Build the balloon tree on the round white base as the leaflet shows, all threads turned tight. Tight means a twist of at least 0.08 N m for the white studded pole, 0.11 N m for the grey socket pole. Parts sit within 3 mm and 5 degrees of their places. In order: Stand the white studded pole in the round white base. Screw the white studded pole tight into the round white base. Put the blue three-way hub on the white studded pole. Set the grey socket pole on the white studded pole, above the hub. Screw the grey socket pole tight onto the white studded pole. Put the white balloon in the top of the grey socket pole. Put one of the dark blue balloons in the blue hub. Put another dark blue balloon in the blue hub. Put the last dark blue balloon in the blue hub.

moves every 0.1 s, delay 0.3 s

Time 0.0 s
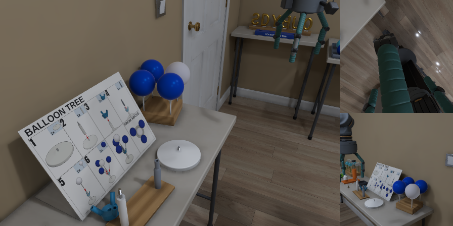C532 R603577463500600500546500589128e644517423

hold
B504500501
B513500504
B525500509
B537500514
B548499517
B556498520
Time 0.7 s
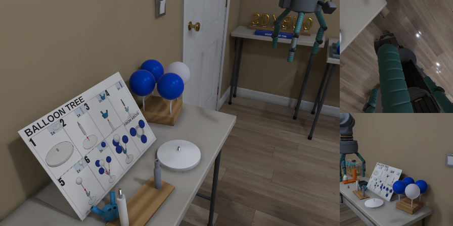C532 R598576464500600500545500589128e639517425

B561498521
B564497522
B563495522
B559494522
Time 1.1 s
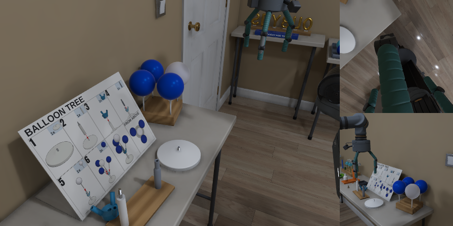C532 R573576471500600500540500592128e616517434

B554495520
B546495517
B536494513
B525496509
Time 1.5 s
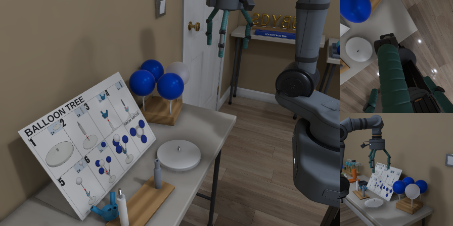C532 R544577478501600500534500594128e589517444

B512499504
hold
hold
hold
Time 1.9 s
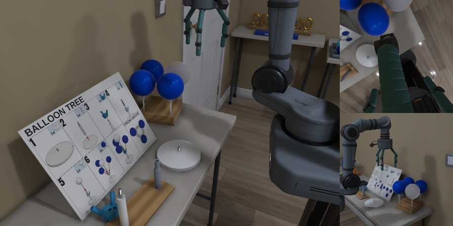C532 R530577481501600500531500595128e578517448

hold
hold
hold
hold
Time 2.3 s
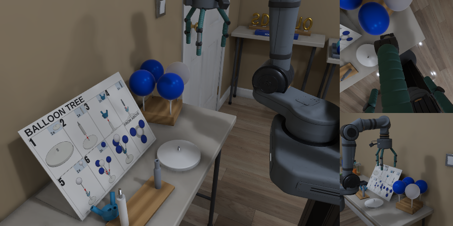C532 R532577481500600500531500595128e578517448

hold
R499500499500500500460
R497502494500497500460
R493504487500494500460
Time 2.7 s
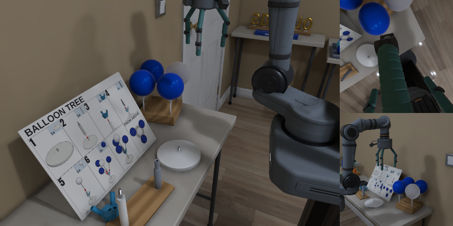C532 R531577481500600500531500595128e578517448

R487508475500489500460
R481512464500484500460
R477514457500480500460
R475515453500478500460
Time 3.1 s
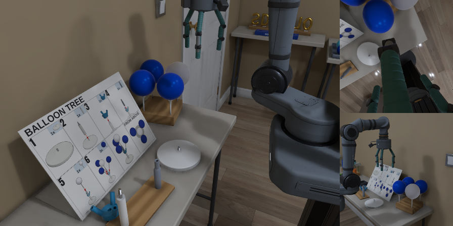C532 R528578475500600500522500597105e578517446

R474516451500477500500
R474516452499477500500
R474516451499478500500
R475516452499478501500
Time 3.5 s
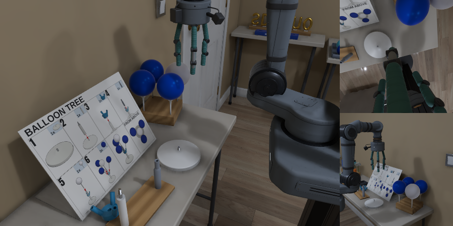C532 R517585455501600501491499600069e574517441

R474515452499477501500
R474515452499477501500
R474516452499478501500
R474516452499478501500
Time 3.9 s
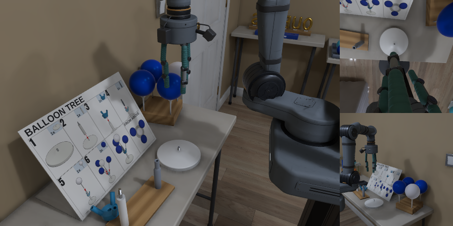C532 R506592434501600501458500591056e564517435

R473515452499478501500
R473515452500478501500
R473516452500477501500
R474516452499477501500
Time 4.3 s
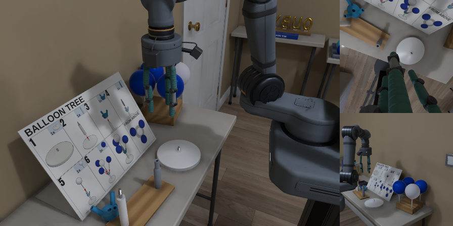C532 R495599414501600500430500572056e551519426

R474516452499477501500
R473516453499478501500
R473516453499478501500
R474516455499479501500
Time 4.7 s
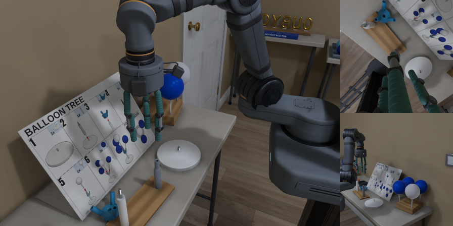C532 R483606392501600501410500543056e537524413

R478517464500483501500
R484518475500487501500
R491516488499493501500
R496513498
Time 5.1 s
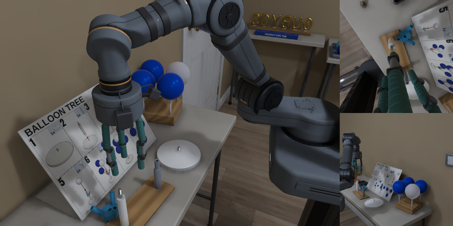C532 R473613373501600501401501515056e524532399

R499507502
hold
hold
hold
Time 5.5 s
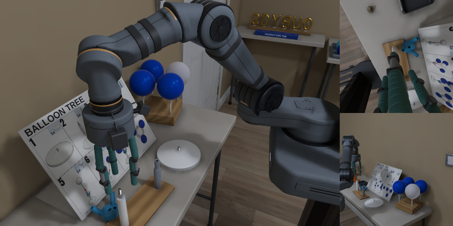C532 R471619370501600500400500508056e522535397

R499500501
hold
R499500501
R499500501
hold
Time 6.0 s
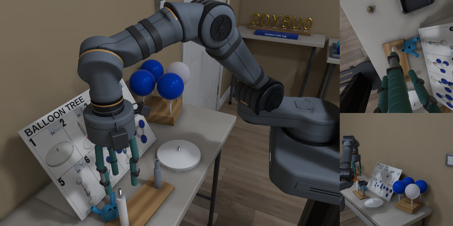C532 R471619370500600500400500508056e522535397

hold
hold
R499505500500500500490
R499511500
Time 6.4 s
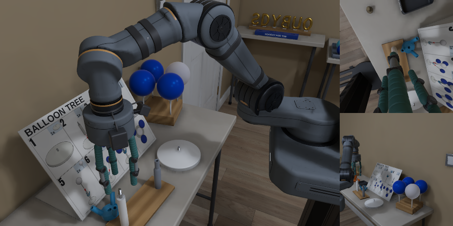C532 R470619370500600500400500508056e522535397

R499518500
R499524500
R500527500
R500527500
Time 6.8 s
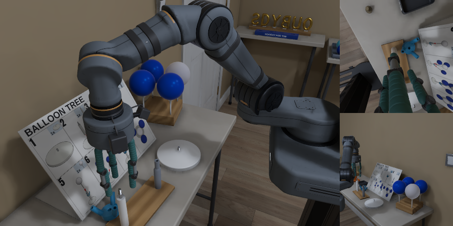C532 R470624370500600500400500508046e521536397

R500526500
R500525500
R500520500
R500514500
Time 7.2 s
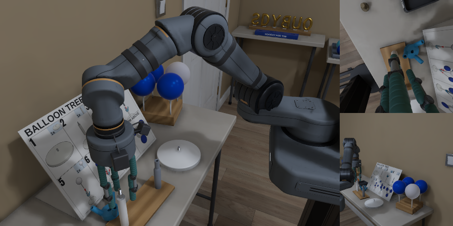C532 R470635371500600500400500508046e518540396

R500506500
R500501500
hold
R500500500500500500468
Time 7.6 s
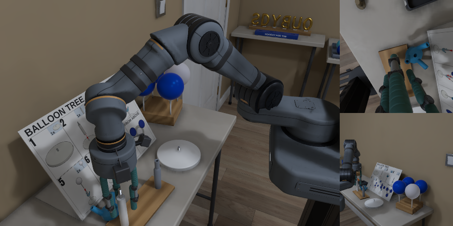C532 R470642370500600500400500508046e516543395

hold
hold
hold
hold
hold
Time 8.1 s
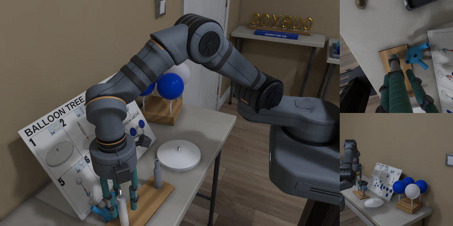C532 R470642370500600500400500508039e516543395

hold
hold
R500500500500500500492
hold
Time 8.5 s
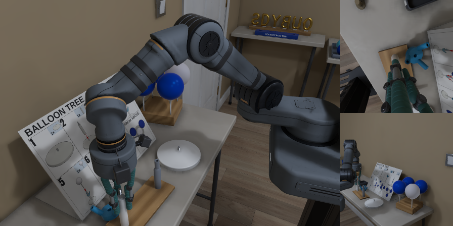C532 R470642370500600500400500508021e516543395

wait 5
R501500499
hold
hold
hold
R500493500
R500486500
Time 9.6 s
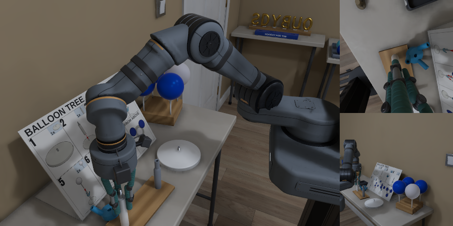C532 R470642370500600500400500509021e517543395

R500475502
R501467506500498500500
R503469517500493500500
R506478529500489500500
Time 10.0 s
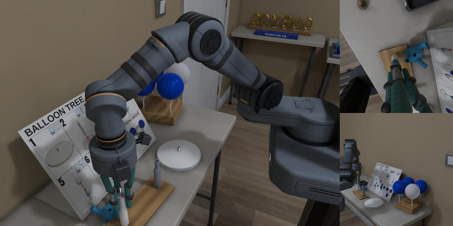C532 R470638370500600500400500508021e518540396

R507484542500484500500
R509487550500481499500
R512489552501480499500
R515491552501480500500
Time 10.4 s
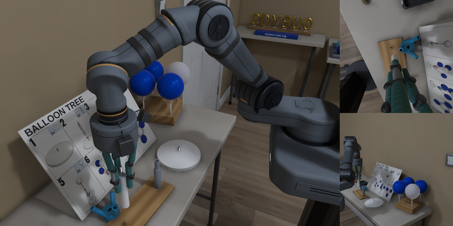C532 R472626379499600500400499496021e524533405

R520493550501480500500
R525495548500480499500
R529497545500480499500
R532499543501480499500
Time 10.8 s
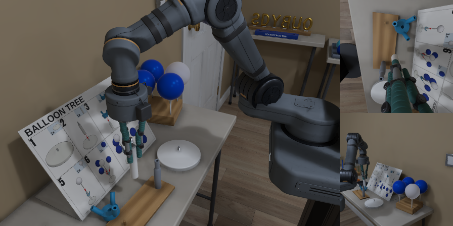C532 R478621402499600500406499466021e533527420

R534499542501480499500
R534499542500480499500
R533498540500481499500
R532498538501482500500
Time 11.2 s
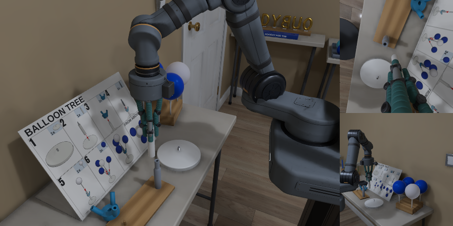C532 R491620422499600500420500439021e546522433

R526500530501485500500
R519502522500489499500
R509506512
R503508504501498499500
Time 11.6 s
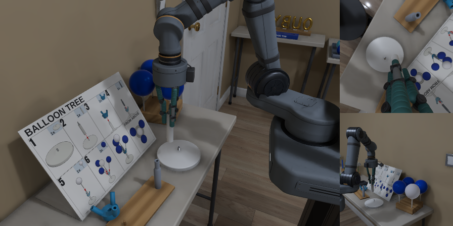C532 R505620438499600500440499420021e560519441

R501505500
hold
hold
hold
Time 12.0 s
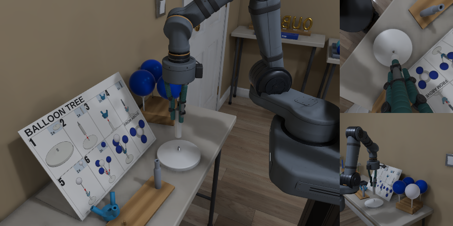C532 R509622443500600500447500415021e560519443

R500505500
R500511500
R500518500
R501521499
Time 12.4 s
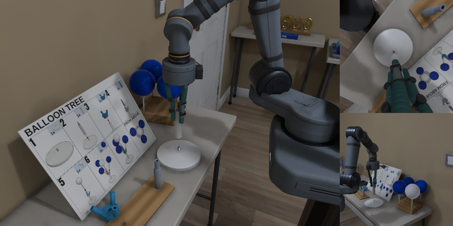C532 R509622443500600500447500415021e560519443

R501518499
R501512500
R500509501
R500509500
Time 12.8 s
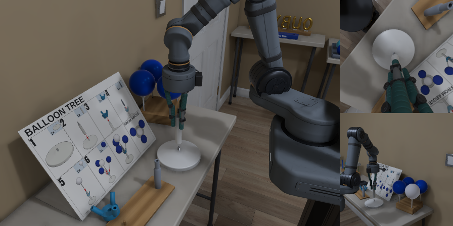C532 R510630442501600500447501415021e555521443

R500508500
R500507500
R500504500
R499502501500500501500
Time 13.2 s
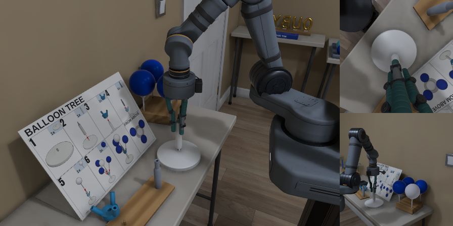C532 R510635442500600500447501415021e553522443

hold
hold
R499502500500522500500e500502502
R499502500500544500500
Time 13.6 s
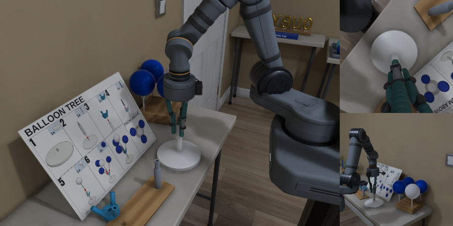C532 R510636442500600500446500416021e553522443

R499502501500553501500
R499502500500553500500
R499502500500553500500
R499502500500554500500
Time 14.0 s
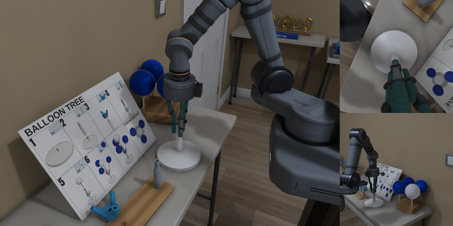C532 R510636442500600500417500444021e553522443

R499502500500554500500
R499502500500553500500
R499502500500553500500
R499502500500553500500
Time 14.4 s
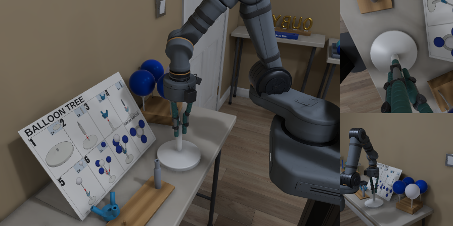C532 R510636442500600500402500520021e552521442

R499502500500554500500
R499502500500554500500
R499502500500553500500
R499502500500554500500
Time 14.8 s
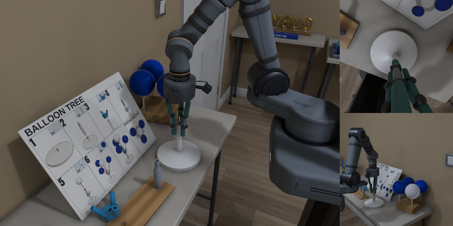C532 R510636442500600500446500584021e552521441

R499502500500553501500
R499502500500553501500
R499502501500553500500
R499502501500553500500
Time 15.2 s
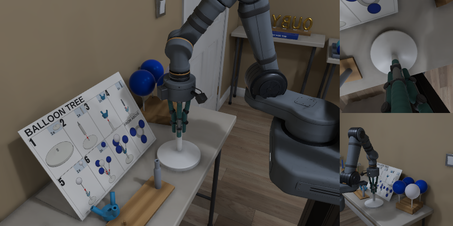C532 R510636442500600500523500597021e551520439

R499502500500554500500
R499502501500554500500
R499502501500554500500e498500498
R499502501500553500500
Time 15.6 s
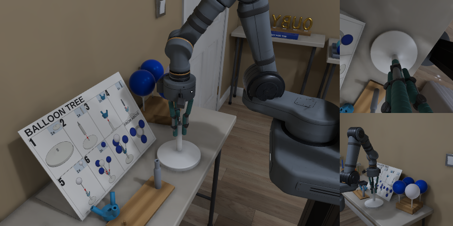C532 R510636442500600500585500553021e550520437

R499502501500553500500
R498502501500554500500
R499502501500553500500
R499502501501554500500
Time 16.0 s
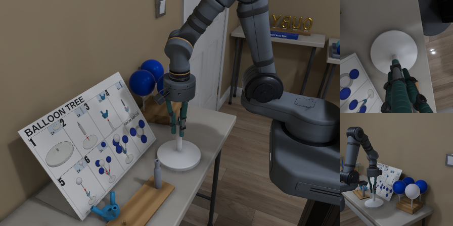C532 R510636442500600500597500476021e550519435

R498502501501554500500
R498502501500554500500
R498502501500553500500
R498502501500549500500
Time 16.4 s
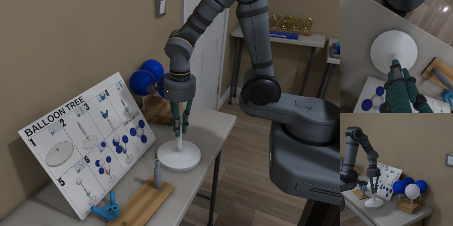C532 R510636442500600500551500414021e549519432

R499502501500531500500
hold
R499502501500502500500
hold
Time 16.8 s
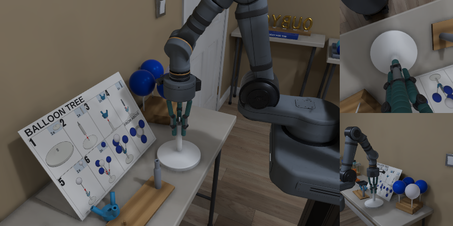C532 R510636442500600500480500402021e548519429

R498502501500500500510
hold
hold
R500501500
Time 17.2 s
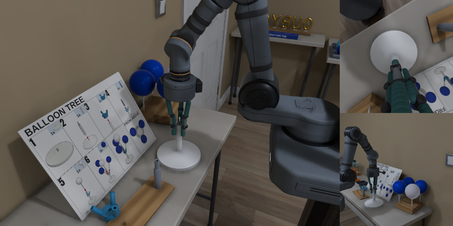C532 R510636442500600500476500403022e548519429

R501500500500497500500
R501500500500478500500
R500500500500457500500
R500500500500448500500e504500509
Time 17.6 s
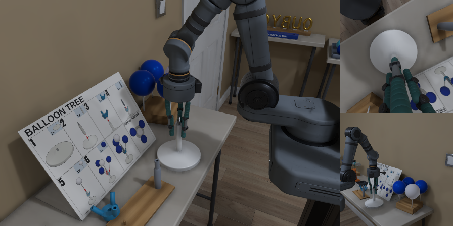C532 R510637442500600500477500403031e547519429

R500500499500447500500
R501500500500447500500
R500500500500447500500
R500500500500447500500
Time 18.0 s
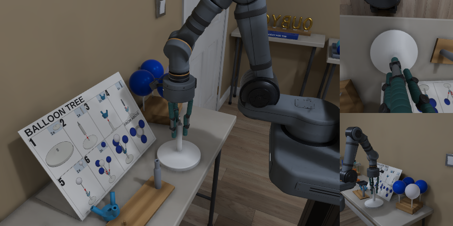C532 R510637442500600500547500412031e548519432

R500500500499447500500
R500500500499447500500
R500500500499446500500
R500500500500447500500
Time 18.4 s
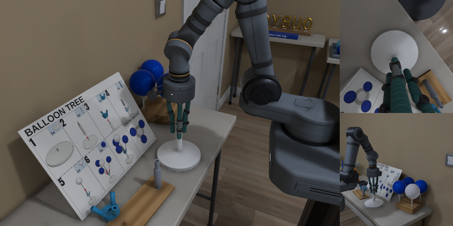C532 R510637442500600501596500471031e549520435

R500500500500447500500
R500500499499446500500
R500500500499447500500
R500500500500447500500
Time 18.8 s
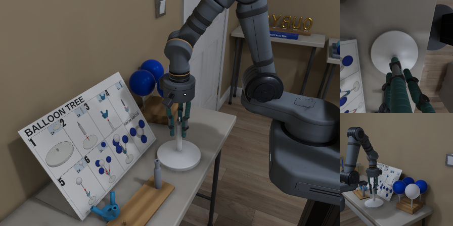C532 R510636442500600501587500549031e550520437

R500500500500446500500
R500500500500446500500
R500500500500447500500
R500500500500447500500
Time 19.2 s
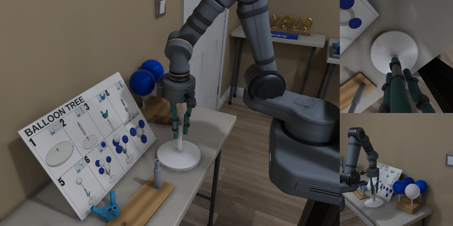C532 R510636442500600500524500597031e551520439

R500500500500447500500
R500500500500446500500
R500500500500446500500
R500500500500447499500
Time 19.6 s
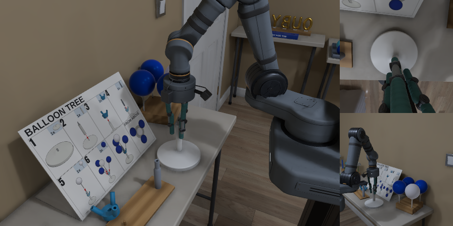C532 R510636442500600501448499585031e551521441

R500500500500447499500
R500500500500447500500
R500500500500446500500
R500500500500446500500
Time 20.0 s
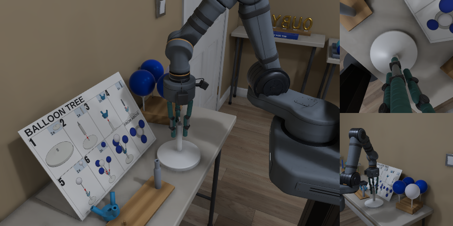C532 R510636442500600500402500522031e552522442

R500500500500446500500
R500500500500446500500
R500500500500451500483
R500500500500469500500
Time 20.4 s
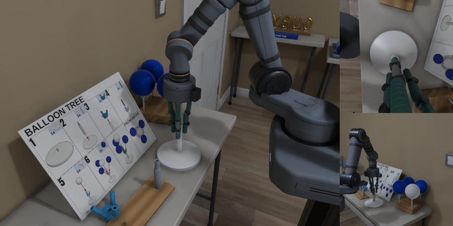C532 R510636442500600500417500444031e552522443

hold
hold
R500500500500500500500
hold
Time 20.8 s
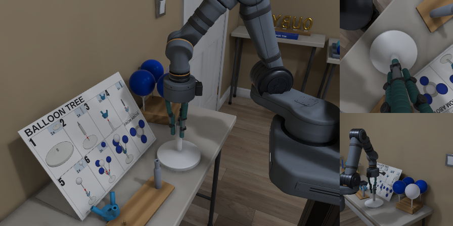C532 R510636442500600500452500412022e553522443

R500500500500504500492
R500500500500522500500
R500500500500542500500
R500500500500551500500
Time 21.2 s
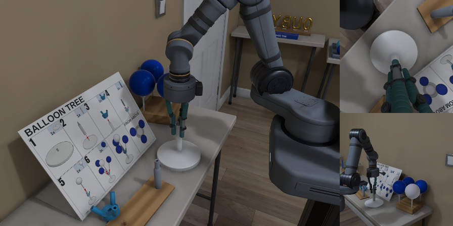C532 R510636442500600500450500413021e553522443

R500500500500553500500
R499500500499552500500
R499500500499552500500
R499500500500552500500
